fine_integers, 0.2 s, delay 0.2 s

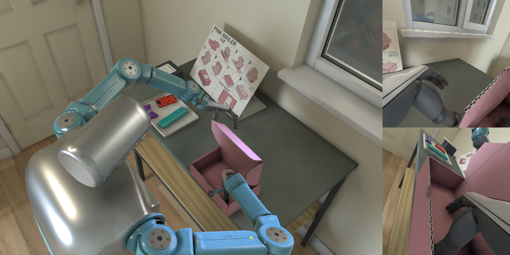R 487 -58 16, 2 2 -100, 62 78 2, 95, tips 17 -7 123, 21 102 125, 4 104 125. L 630 112 126, -17 -70 -69, -97 23 1, 70, tips 15 -4 124, 21 -89 125, 4 -89 125. Base. Camera -59 -551 1173, 41 54 -74, 79 -61 0
48731,-5755,1587,10287,29546,336,9502,1659,-694,12267,2115,10230,12538,407,10386,12540,62971,11195,12625,15095,-19006,6402,7046,1492,-395,12406,2107,-8932,12545,421,-8949,12510,0,0,0

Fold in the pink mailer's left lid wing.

48688,-5812,1084,10348,29540,297,9370,1791,-590,12366,2111,10316,12542,360,10301,12592,59216,11304,12528,15175,-18611,6800,7016,1500,-396,12407,2101,-8886,12517,427,-8955,12505,0,-7,-2
